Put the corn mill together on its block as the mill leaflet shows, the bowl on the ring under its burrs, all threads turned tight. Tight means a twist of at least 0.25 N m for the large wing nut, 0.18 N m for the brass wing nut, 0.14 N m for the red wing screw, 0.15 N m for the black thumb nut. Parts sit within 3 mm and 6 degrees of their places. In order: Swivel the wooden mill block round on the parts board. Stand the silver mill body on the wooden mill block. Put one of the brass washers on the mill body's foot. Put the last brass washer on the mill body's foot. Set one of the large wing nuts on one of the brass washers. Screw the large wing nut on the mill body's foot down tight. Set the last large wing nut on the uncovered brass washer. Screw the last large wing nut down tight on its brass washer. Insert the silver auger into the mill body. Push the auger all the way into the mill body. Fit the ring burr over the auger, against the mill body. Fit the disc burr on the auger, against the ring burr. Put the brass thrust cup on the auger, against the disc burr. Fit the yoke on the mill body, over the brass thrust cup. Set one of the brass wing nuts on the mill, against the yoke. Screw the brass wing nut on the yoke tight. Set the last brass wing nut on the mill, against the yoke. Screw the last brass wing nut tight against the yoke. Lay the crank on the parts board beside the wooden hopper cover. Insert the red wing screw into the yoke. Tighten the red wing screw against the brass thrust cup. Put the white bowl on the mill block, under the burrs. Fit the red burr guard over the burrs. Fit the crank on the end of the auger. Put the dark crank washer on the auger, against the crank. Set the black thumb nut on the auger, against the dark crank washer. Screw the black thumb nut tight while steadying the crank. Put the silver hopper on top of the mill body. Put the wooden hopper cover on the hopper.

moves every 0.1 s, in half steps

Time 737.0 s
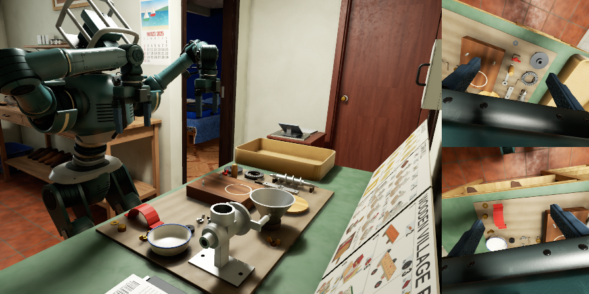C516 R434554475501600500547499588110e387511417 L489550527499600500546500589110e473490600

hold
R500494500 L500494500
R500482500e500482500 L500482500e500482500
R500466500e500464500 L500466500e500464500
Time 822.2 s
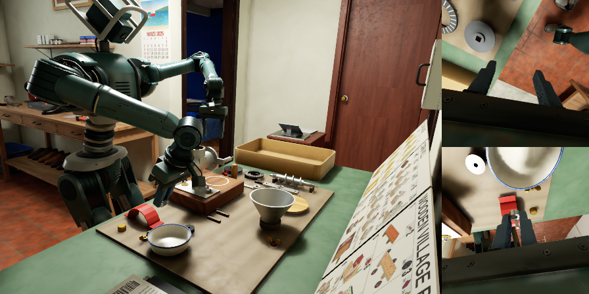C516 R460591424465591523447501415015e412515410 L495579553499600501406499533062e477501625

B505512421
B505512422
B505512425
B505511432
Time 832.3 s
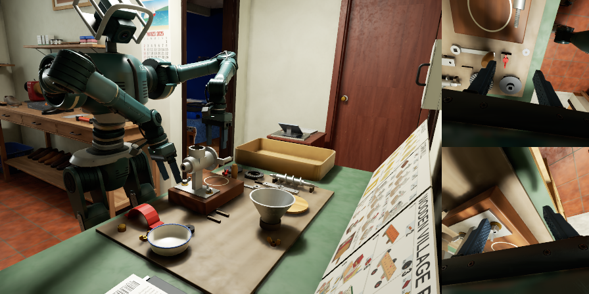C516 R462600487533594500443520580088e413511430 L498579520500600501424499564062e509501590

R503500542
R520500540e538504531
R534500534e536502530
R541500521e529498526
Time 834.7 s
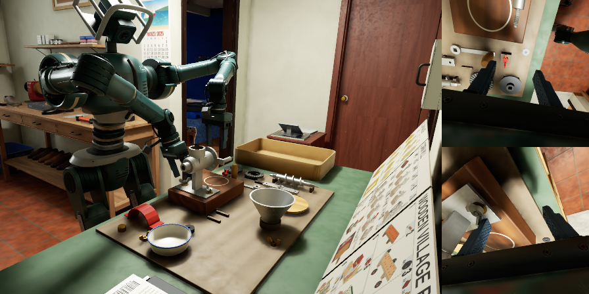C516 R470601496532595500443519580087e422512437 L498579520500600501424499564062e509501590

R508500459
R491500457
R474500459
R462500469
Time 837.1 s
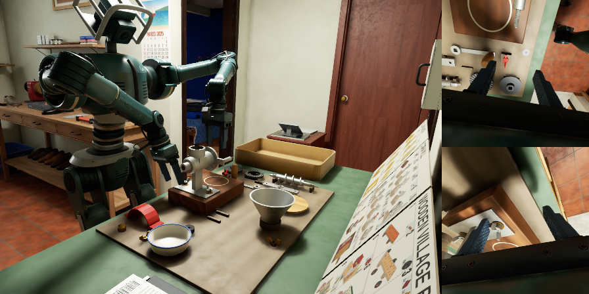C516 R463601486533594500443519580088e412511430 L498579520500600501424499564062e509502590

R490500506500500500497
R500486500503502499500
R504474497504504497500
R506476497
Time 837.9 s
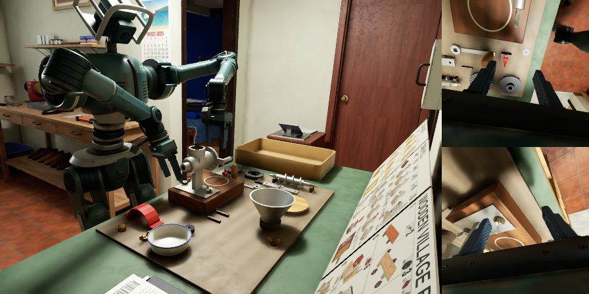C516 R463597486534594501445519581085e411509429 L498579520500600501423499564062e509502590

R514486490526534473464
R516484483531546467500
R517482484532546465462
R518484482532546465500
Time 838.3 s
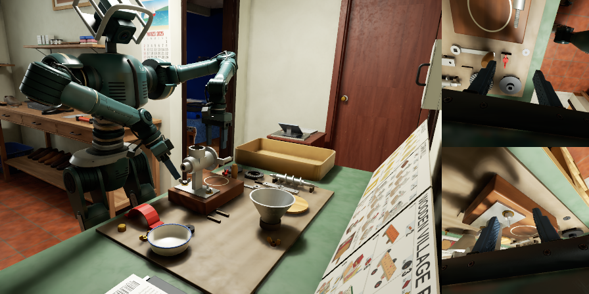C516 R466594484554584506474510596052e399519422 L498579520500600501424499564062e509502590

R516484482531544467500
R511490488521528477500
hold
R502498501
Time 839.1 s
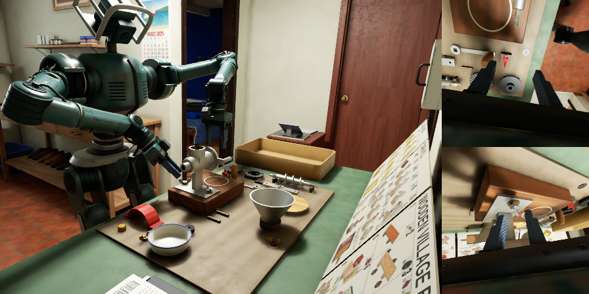C516 R469591481568573505495498600032e391529420 L498579520500600501423499564062e509502590

R520522501500512500500
R521522499
R518520500
R516518499
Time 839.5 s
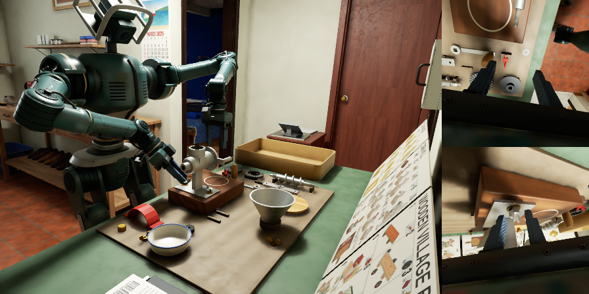C516 R473596481568573501502497600032e396533422 L498579520500600501424499564062e509502590

R511512501
R504504500500500500469
hold
hold
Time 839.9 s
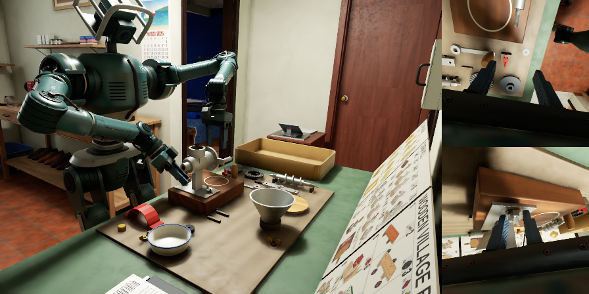C516 R474598481568573501502497600021e397534422 L498579520500600501424499564062e509502590

hold
hold
hold
R500500500500504500500
R500500500500520500500
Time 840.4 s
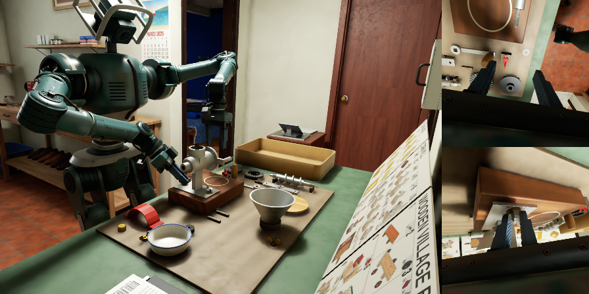C516 R474598481568573500503497600016e397534422 L498579520500600501424499564062e509502590

R501500498500538500500
R499500497500548500500
R499500497500550500500
R499500497500552500500
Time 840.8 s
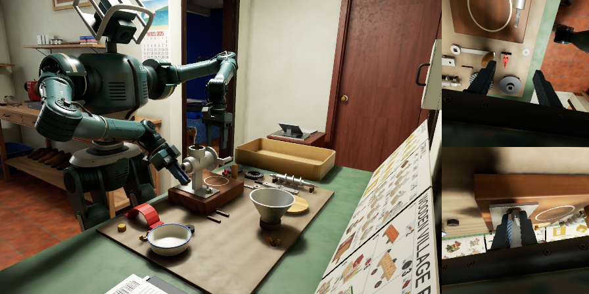C516 R474598480565573480533497594016e405540427 L498579520500600501423499564062e509502590

R499500497500552500500
R499500497500552500500e553516541
R499500497500552500500e559496542
R499500497500552500500e561482543
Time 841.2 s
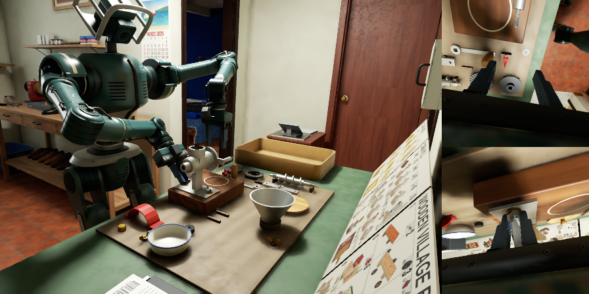C516 R474598480555574461560498580016e415543435 L498579520500600501424499564062e509501590

R499498497500550500500e555480542
R499498497500534500500
hold
hold
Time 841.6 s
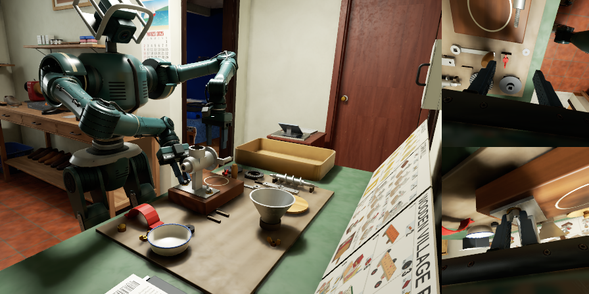C516 R474598480542574448579498561016e422541440 L498579520500600501423499564062e509501590

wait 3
R501498498
hold
hold
R501498498497502501517e507492504
Re510484503
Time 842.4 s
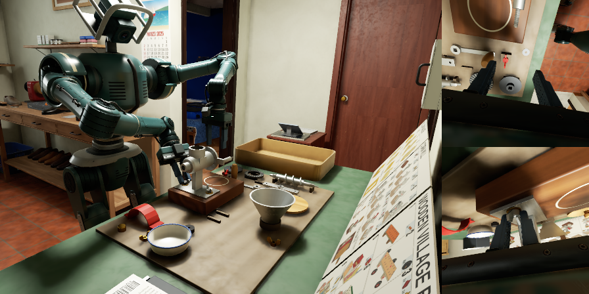C516 R474598479542574448579498561022e422540440 L498579520500600501424499564062e509501590

R500500500500502500500
hold
R495492504e505490503
R487480516e516472508
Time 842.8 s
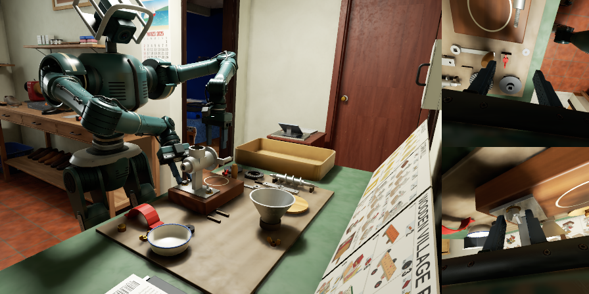C516 R474598479542574447580498560033e424538441 L498579520500600501424499564062e509501590

R483468525e523456512
R482464527e525454517
R485472519e519460515
R491486509e508482506
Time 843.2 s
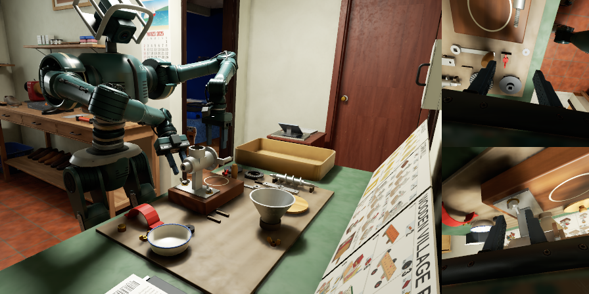C516 R471592484542574447580498560033e428529444 L498579520500600501423499564062e509501590

Re502494501
hold
hold
R493482514e511478510 L533506501497474496497
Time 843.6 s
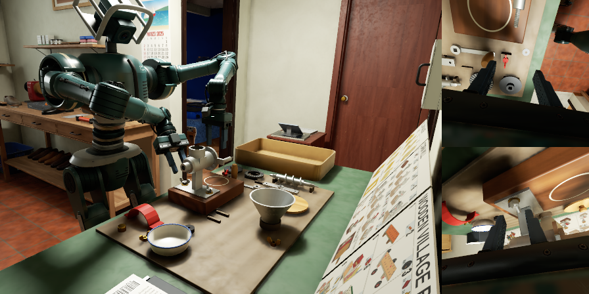C516 R470591484541574447580498560033e428529444 L498579520500600501424499564062e509502590

R483468523e518460518 L567514501493448492496
R487474520e516462517 L586520504490436493500
R494490508e507480508 L584520503490436493500
Re503492504 L584518503490436493500
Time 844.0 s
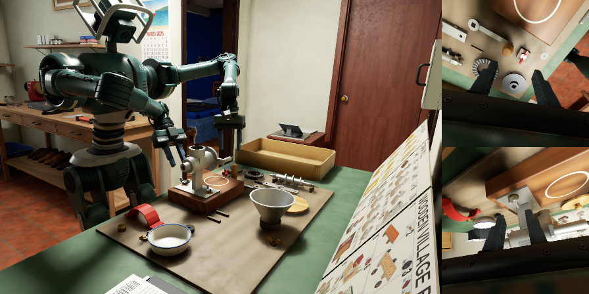C516 R467586488542574447580498560033e431522447 L514583520505600497404506528058e509503593

L582516502489438492497
L584518503486438493500
L584518503485438494500
L584518503484436496500
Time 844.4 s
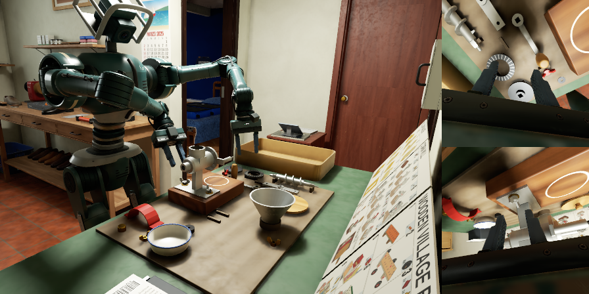C516 R467586488541574447580498560033e431522447 L529586520512599492401511488055e510507594

L582516502482438495500
L582516502481438497500
L584516503481438497500
L582518502480440499500
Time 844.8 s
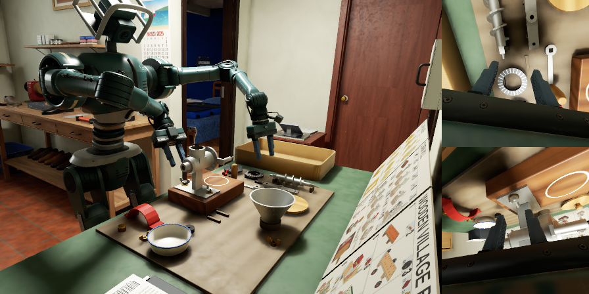C516 R467586488541574447580498560033e431522447 L548590521519597487420508440055e511511594

L578522502480444499500
L560534497485460499500e504524475
L540544492492478498500
L522534493496490498500
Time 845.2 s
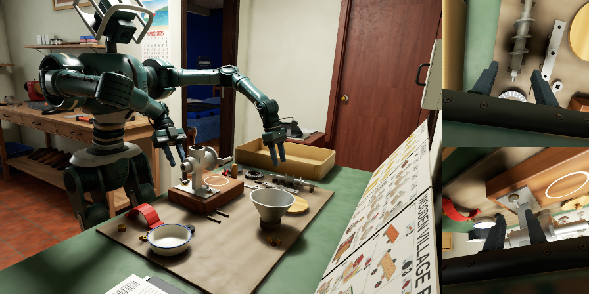C516 R467586488541574447580498560033e431522447 L561597521524596484442501419055e511517589

hold
hold
hold
hold
hold
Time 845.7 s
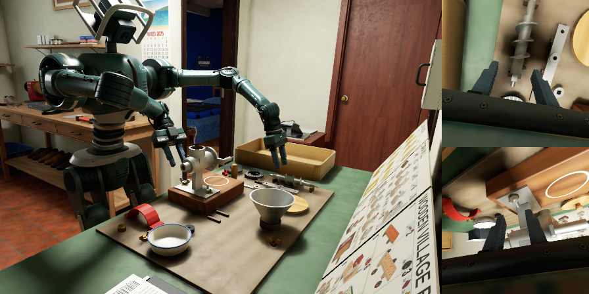C516 R467586488541574447580498560033e431522447 L562599521525595483443500418055e511518588

hold
R499502502 L499500497
hold
hold
hold
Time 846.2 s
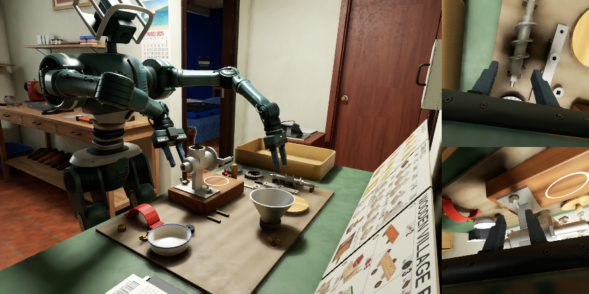C516 R467586488541574447580498560033e431522447 L562599520525595483443500418055e511518588

L506522497
L511544492
L513552489499502502500
L512544490
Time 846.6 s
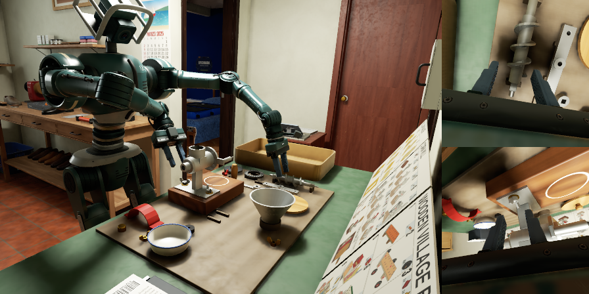C516 R467586488541574447580498560033e431522447 L564607519524596483442500418055e511523584

L508536493
L507530495
L505518496
hold
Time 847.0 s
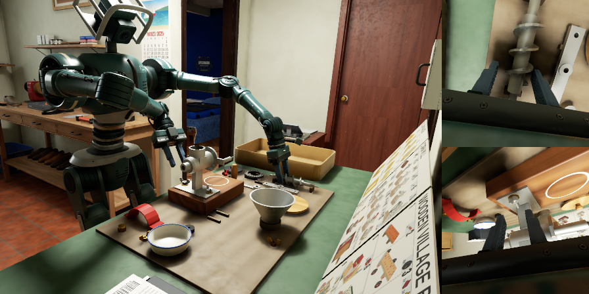C516 R467586488541574447580498560033e431522447 L566612518524596483442500418055e511527581

hold
L500498500501500498460
L502500501500500500460
L500500500500500500460
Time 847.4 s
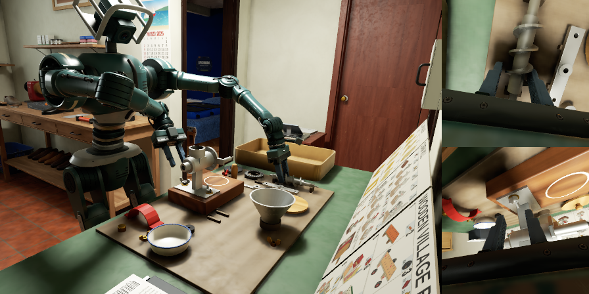C516 R467586488541574447580498560033e431522447 L566612518524595483442500418043e511527581

L500500500500500500460
L500500500500500500466
hold
L500498500
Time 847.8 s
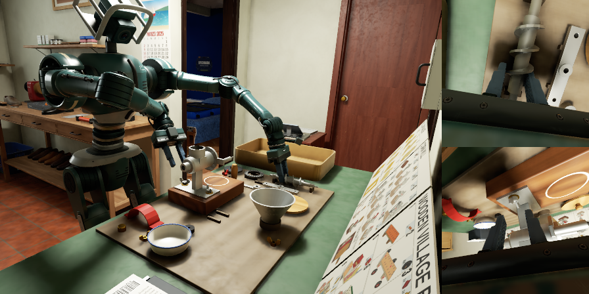C516 R467586488541574447580498560033e431522447 L566612518524595483442500418031e511527581

L500488500
L500476500
L501466498
L500466500
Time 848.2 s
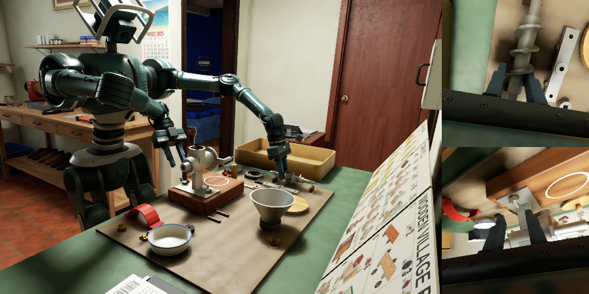C516 R467586488541574447580498560033e431522447 L566609518524596483442500418030e511525582

L500474500
hold
hold
hold
L499484502501504498500
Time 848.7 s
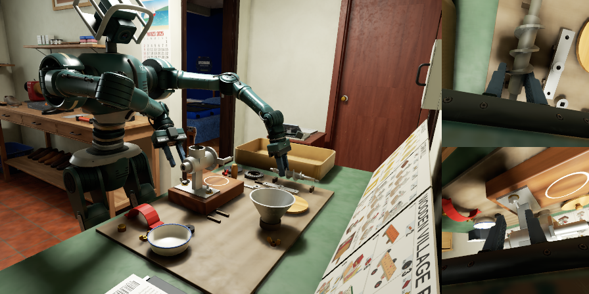C516 R467586488541574447580498560033e431522447 L566606518524596483442500418030e511524582

L497470505501508498500
L495452513500516500500
L490444524501524503500
L481440535505540503500
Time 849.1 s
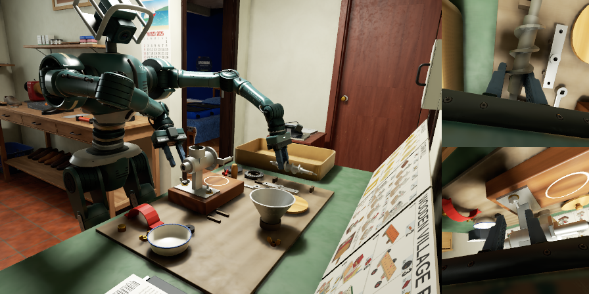C516 R467586488541574447580498560033e431522447 L565598520521596481434500425030e511519588

L469446542507554504500
L455452538506564505500
L445452528504570505500e494480551
L435460516502572505500e491480543
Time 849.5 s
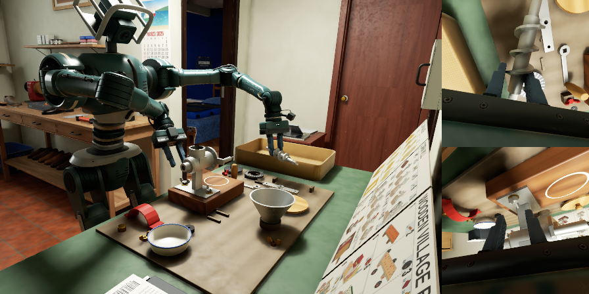C516 R467586488541574447580498560033e431522447 L556588528509597479408500460030e510515599

L427466505498572504500
L421476495498570504500
L416478483495568504500
L413486473494564503500
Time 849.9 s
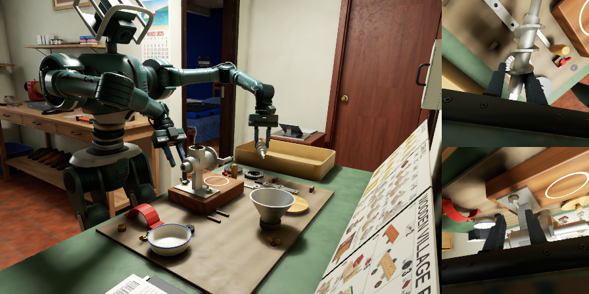C516 R467586488541574447580498560033e431522447 L543582528497597477400498504030e509513605

L414494466492558503500
L413502459490554502500
L416504454489546503500
L420504445492538503500e508502463
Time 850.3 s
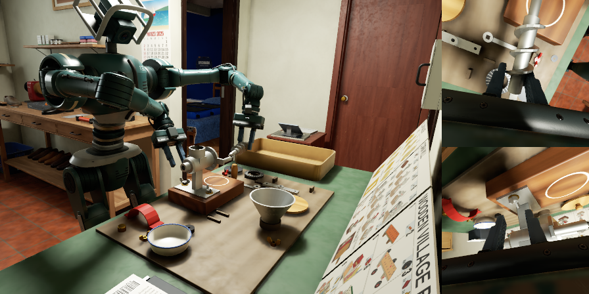C516 R467586488541574447580498560033e431522447 L523582520484595475412498547030e510515604

L432502440495526502500e508498455
L441500435497514501500e507498447
L451498438e505500446
L463496449e503496456
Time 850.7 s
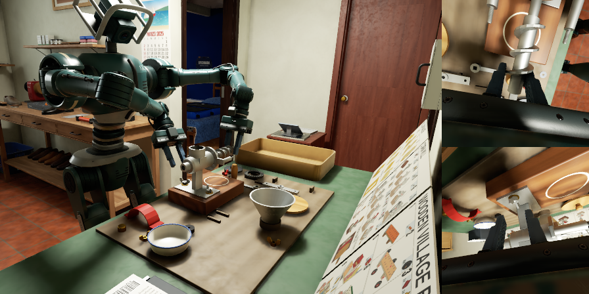C516 R467587488541574447580498560033e431522447 L510583507481595475418499558030e511514593

L475498466e501500471
L488498485e500500487
Le500498496
hold
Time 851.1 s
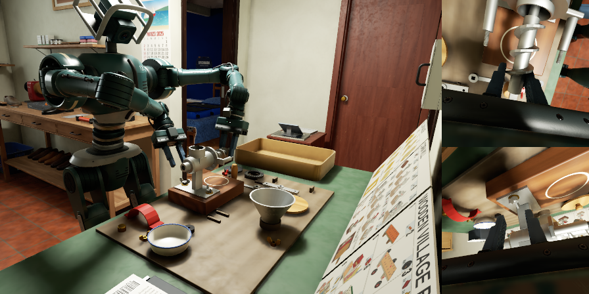C516 R467587488541574447580498560033e431522447 L507583502481595475418499557030e511514589

hold
L500498500499500502500
hold
L497496496
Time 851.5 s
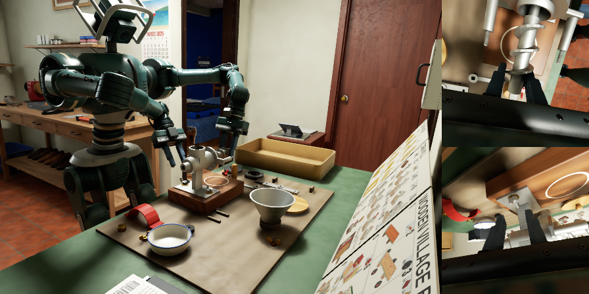C516 R467586488541574447580498560033e431522447 L507583502480595475418498557030e511514589

L492496489497500501500
L488496485
L487496486
L491496491499500502500
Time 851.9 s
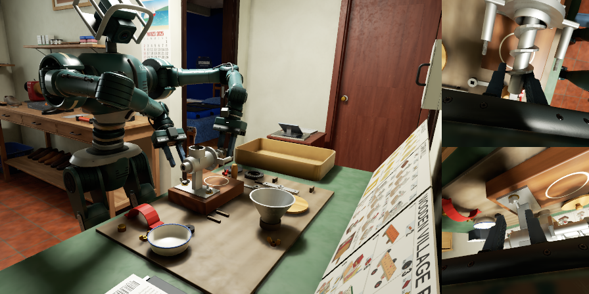C516 R467586488541574447580498560033e431522447 L505582500480595474418499557030e511514587

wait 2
L500498500
hold
L497498494
L490496486
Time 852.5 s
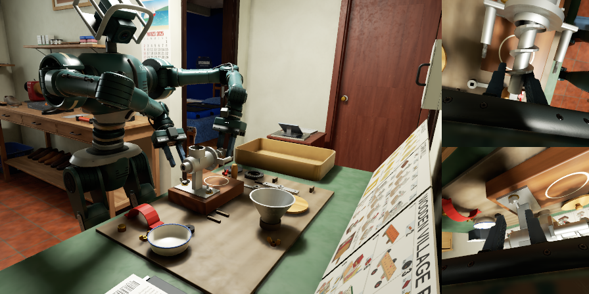C516 R467586488541574447580498560033e431522447 L505583499480594474418498557030e511514586

L483496477
L480496474
L483496473
L483496476
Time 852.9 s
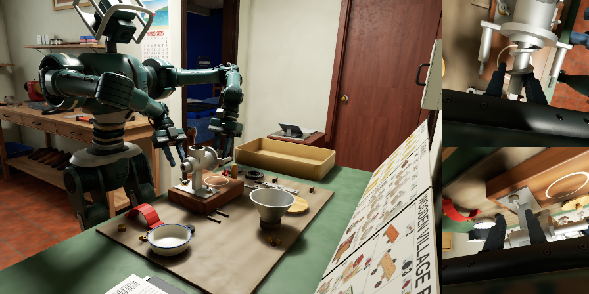C516 R467586488541574447580498560033e431522447 L501583494480595474418498557030e511514581

L482496475
L480496474
L484496478
hold
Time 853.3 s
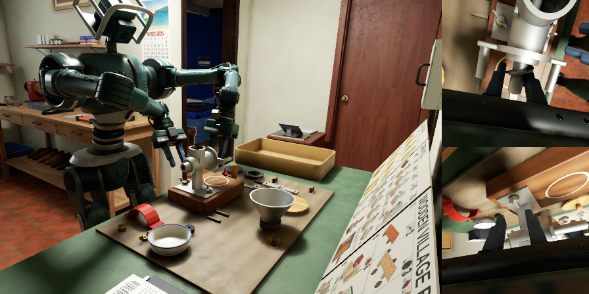C516 R467586488541574447580498560033e431522447 L497583489480595474418498557030e510514576

L498496499
hold
hold
hold
L500500500500500500526
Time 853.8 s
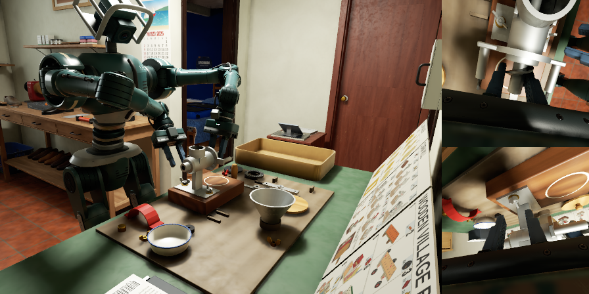C516 R467586488541574447580498560033e431522447 L497583489480595474418498557030e510514576

hold
hold
hold
hold
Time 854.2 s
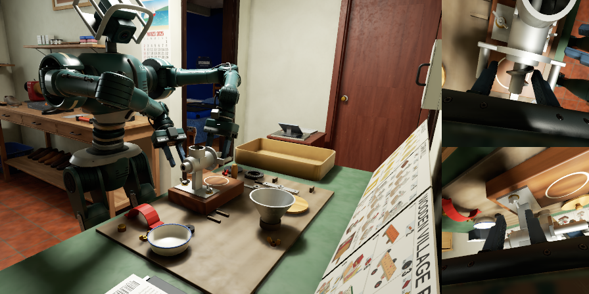C516 R467586488541574447580498560033e431522447 L497582489480595474418498557056e510514576

hold
L501500503
L511498522500502500500
L523496539501502498500
L530496550502502496500e503488542
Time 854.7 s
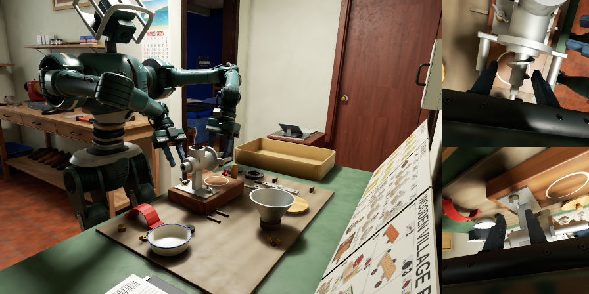C516 R467586488541574447580498560033e431522447 L500582493480595474418499558056e510514580

L528496546504502497500
L518498530
hold
hold
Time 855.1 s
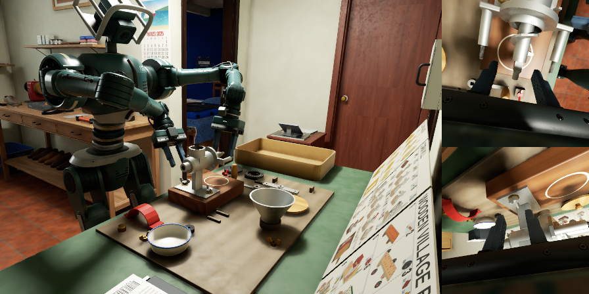C516 R467586488541574447580498560033e431522447 L503582499481595476419499559056e511513585

hold
L498500499500500500495
L497498496
L497498496500500500495
